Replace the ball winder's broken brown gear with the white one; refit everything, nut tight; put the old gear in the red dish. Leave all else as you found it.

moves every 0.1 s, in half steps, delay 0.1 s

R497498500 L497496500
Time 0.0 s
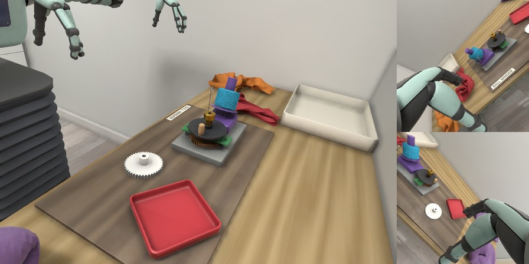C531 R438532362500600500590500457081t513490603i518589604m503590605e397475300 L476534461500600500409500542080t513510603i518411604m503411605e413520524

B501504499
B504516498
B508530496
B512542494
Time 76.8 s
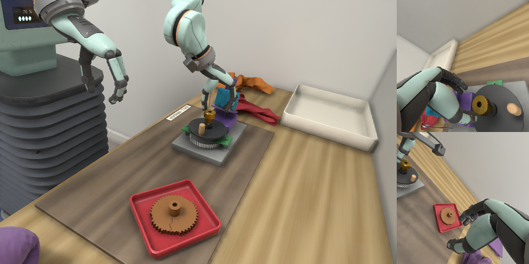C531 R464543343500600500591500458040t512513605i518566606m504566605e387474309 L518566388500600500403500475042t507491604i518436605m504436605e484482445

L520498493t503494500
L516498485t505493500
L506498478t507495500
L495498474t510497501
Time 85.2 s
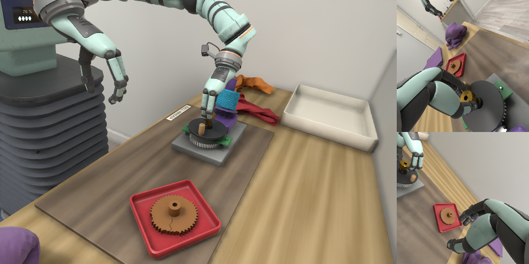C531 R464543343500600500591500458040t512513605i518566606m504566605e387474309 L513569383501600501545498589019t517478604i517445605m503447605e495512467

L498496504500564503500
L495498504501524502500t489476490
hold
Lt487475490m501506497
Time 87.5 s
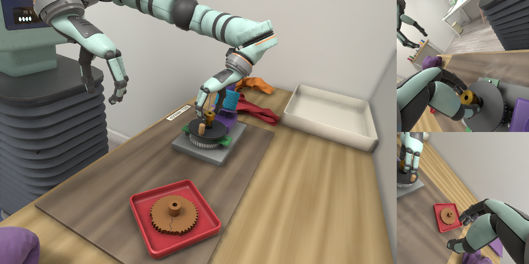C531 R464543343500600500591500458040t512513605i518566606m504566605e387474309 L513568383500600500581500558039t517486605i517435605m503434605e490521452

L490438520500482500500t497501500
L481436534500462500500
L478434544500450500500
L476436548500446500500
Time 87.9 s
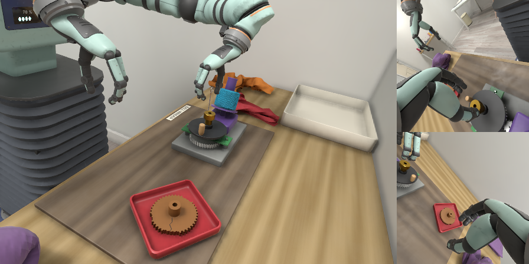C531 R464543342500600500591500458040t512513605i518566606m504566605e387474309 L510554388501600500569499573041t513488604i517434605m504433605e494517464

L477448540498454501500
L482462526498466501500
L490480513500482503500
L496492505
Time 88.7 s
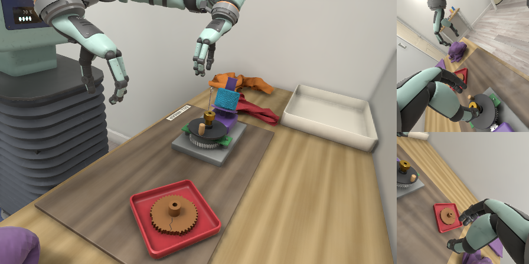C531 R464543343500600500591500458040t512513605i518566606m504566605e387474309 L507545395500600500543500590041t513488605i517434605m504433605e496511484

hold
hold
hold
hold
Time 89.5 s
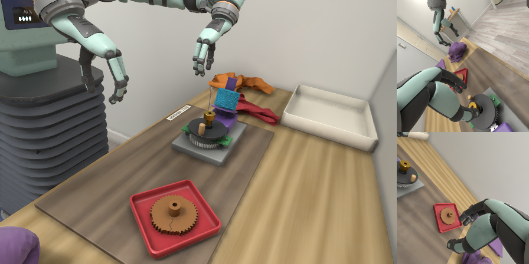C531 R464543343500600500591500458040t512513605i518566606m504566605e387474309 L507545395500600500543500590041t513488605i517434605m504433605e496511484

done
